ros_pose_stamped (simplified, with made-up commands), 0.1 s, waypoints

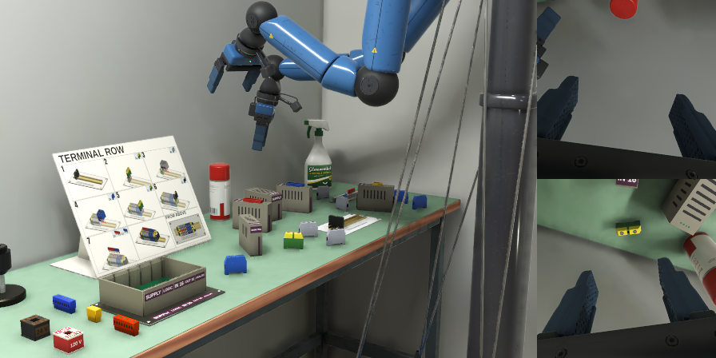R 603 -1 191, 18 7 -98, -50 86 -3, 63. L 532 216 374, 63 -23 -74, 34 94 0, 94. Base. Camera -620 1608 490, 58 -79 -20, -80 -59 0
right_pose: {position: {x: 0.6032, y: -0.0015, z: 0.1915}, orientation: {x: -0.261, y: 0.960, z: 0.009, w: 0.099}}
right_gripper: {position: 0.0630}
left_pose: {position: {x: 0.5319, y: 0.2157, z: 0.3739}, orientation: {x: 0.162, y: 0.920, z: -0.061, w: 0.352}}
left_gripper: {position: 0.0940}
base: {forward: 0.0000, left: 0.0000, turn_left: 0.000}

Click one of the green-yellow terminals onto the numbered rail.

right_pose: {position: {x: 0.6084, y: 0.0032, z: 0.1901}, orientation: {x: -0.239, y: 0.966, z: 0.022, w: 0.102}}
left_pose: {position: {x: 0.5310, y: 0.2156, z: 0.3734}, orientation: {x: 0.162, y: 0.920, z: -0.061, w: 0.352}}
base: {forward: 0.0001, left: -0.0001, turn_left: 0.000}
